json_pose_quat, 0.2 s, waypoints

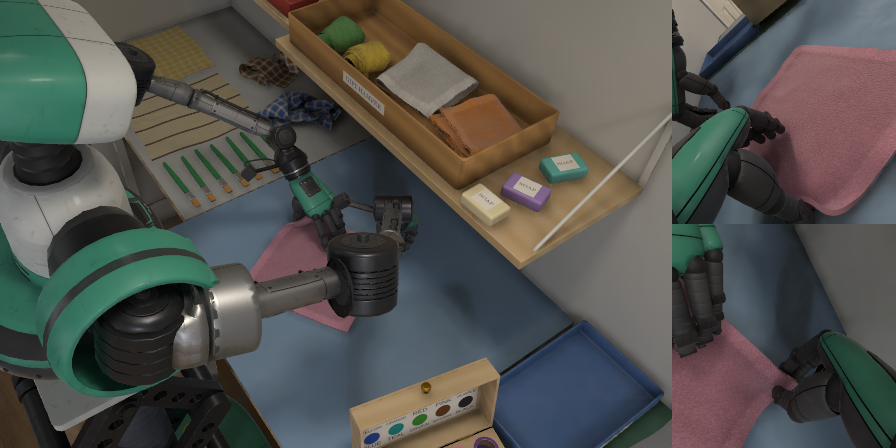R 562 2 37, -12 -7 -99, 77 62 -14, 0, tips 16 43 122, 20 57 125, 4 56 124, -13 53 121, -27 55 109. L 464 136 21, 0 -8 -100, -11 99 -8, 93, tips 15 7 124, 21 -100 125, 4 -102 125, -12 -103 121, -28 -100 105. Base. Camera -26 -653 1092, 38 55 -75, 83 -56 1
{"right": {"position": [0.562, 0.002, 0.037], "rotation": [0.038, -0.430, -0.900, 0.059], "gripper": 0.000, "thumb": [0.016, 0.043, 0.122], "index": [0.020, 0.057, 0.125], "middle": [0.004, 0.056, 0.124], "ring": [-0.013, 0.053, 0.121], "little": [-0.027, 0.055, 0.109]}, "left": {"position": [0.464, 0.136, 0.021], "rotation": [0.001, 0.057, -0.998, 0.038], "gripper": 0.093, "thumb": [0.015, 0.007, 0.124], "index": [0.021, -0.100, 0.125], "middle": [0.004, -0.102, 0.125], "ring": [-0.012, -0.103, 0.121], "little": [-0.028, -0.100, 0.105]}, "base": [0.000, 0.000, 0.000]}

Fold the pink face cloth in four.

{"right": {"rotation": [0.034, -0.430, -0.900, 0.056], "thumb": [0.017, 0.053, 0.118], "index": [0.020, 0.050, 0.122], "middle": [0.004, 0.054, 0.123], "ring": [-0.013, 0.054, 0.121], "little": [-0.027, 0.056, 0.109]}, "left": {"position": [0.463, 0.141, 0.021], "rotation": [0.000, 0.057, -0.998, 0.034], "gripper": 0.086, "thumb": [0.015, 0.002, 0.124], "index": [0.021, -0.098, 0.126], "middle": [0.004, -0.100, 0.125], "ring": [-0.012, -0.096, 0.121], "little": [-0.028, -0.097, 0.106]}}
